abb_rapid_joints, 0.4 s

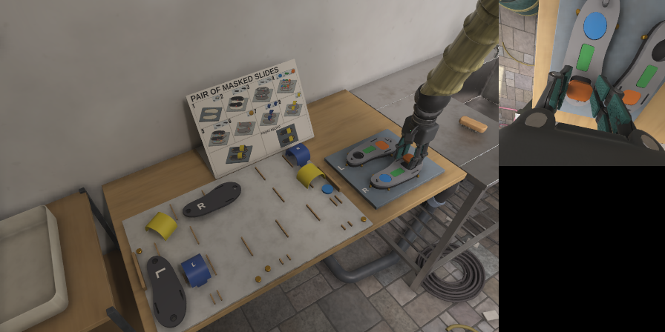R joints 163 33 -64 118 5 -25 -125, 285 -757 79, 1 1 -100, 80 -61 0, 43. Torso joints 651. Base. Camera 392 133 853, 33 -62 -71, -91 -41 -7
MoveAbsJ [162.9,33.4,-63.5,118.2,4.9,-25.1,-125.3], vmax, fine, tool0;
g_MoveTo 43.1;
Set_torso [650.8];
Set_base [0.0,0.0,0.0];

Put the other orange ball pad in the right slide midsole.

MoveAbsJ [162.5,34.3,-63.2,118.1,4.7,-24.1,-125.2], vmax, fine, tool0;
g_MoveTo 38.6;
Set_base [0.0,0.1,0.0];
